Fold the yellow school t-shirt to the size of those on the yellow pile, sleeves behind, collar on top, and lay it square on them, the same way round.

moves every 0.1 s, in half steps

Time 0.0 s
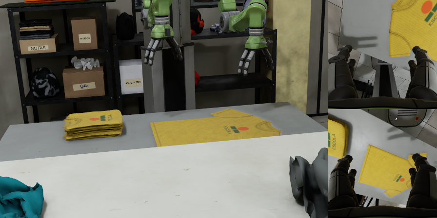C516 R495584723500600500585500552126t518426647i518574647m482574647r482426647e483548795 L594602730500600500415500448126t518574647i518426647m482426647r482574647e577557803

R499498503 L499498503
B502500495
B508499483
B516498467
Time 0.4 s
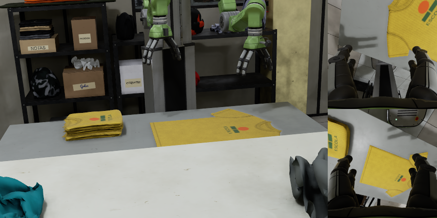C516 R493584723500600500586500550126t518426647i518574647m482574647r482426647e483548794 L592601728500600500414500450126t518574647i518426647m482426647r482574647e577557801

B523497451
B528496439
B532495432
B533495430
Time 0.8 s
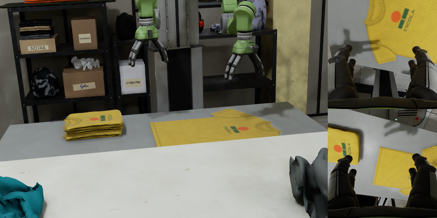C516 R476584716500600500594500533126t518426647i518574647m482574647r482426647e480548789 L575602702500600500406500467126t518574647i518426647m482426647r482574647e574557780

R498500501 B532495431
B529496437
B524497448
B517498461
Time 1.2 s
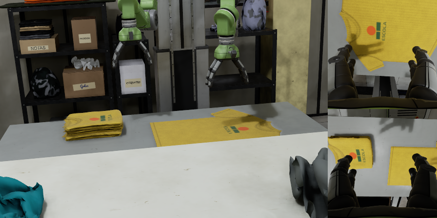C516 R460584714500600500599500516126t518426647i518574647m482574647r482426647e477548785 L554602683500600500401500484126t518574647i518426647m482426647r482574647e567557759

B510499477
hold
hold
hold
